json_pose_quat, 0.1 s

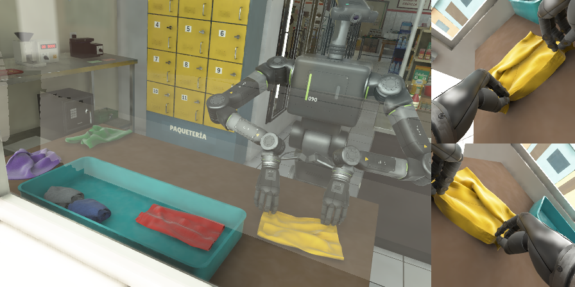R 495 -32 832, 2 1 -100, 94 34 2, 0, tips 21 46 121, 29 53 125, 5 49 122, -13 48 122, -27 50 109. L 451 145 832, 2 0 -100, -100 -6 -2, 0, tips 15 -37 124, 21 -49 125, 5 -47 126, -12 -47 122, -28 -49 110. Base. Camera 1489 221 1463, -83 -40 -38, -46 88 9
{"right": {"position": [0.495, -0.032, 0.832], "rotation": [0.007, 0.573, 0.819, 0.010], "gripper": 0.000, "thumb": [0.021, 0.046, 0.121], "index": [0.029, 0.053, 0.125], "middle": [0.005, 0.049, 0.122], "ring": [-0.013, 0.048, 0.122], "little": [-0.027, 0.050, 0.109]}, "left": {"position": [0.451, 0.145, 0.832], "rotation": [0.009, -0.727, 0.687, -0.007], "gripper": 0.000, "thumb": [0.015, -0.037, 0.124], "index": [0.021, -0.049, 0.125], "middle": [0.005, -0.047, 0.126], "ring": [-0.012, -0.047, 0.122], "little": [-0.028, -0.049, 0.110]}, "base": [0.000, 0.000, 0.000]}

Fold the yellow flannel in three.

{"right": {"position": [0.496, -0.031, 0.845], "rotation": [0.006, 0.577, 0.817, 0.010], "thumb": [0.020, 0.073, 0.106], "index": [0.020, 0.037, 0.118], "middle": [0.005, 0.045, 0.120]}, "left": {"position": [0.454, 0.147, 0.844], "rotation": [0.010, -0.722, 0.692, -0.006], "thumb": [0.020, -0.073, 0.106], "index": [0.019, -0.029, 0.115], "middle": [0.005, -0.037, 0.120], "ring": [-0.012, -0.048, 0.122], "little": [-0.028, -0.049, 0.109]}}
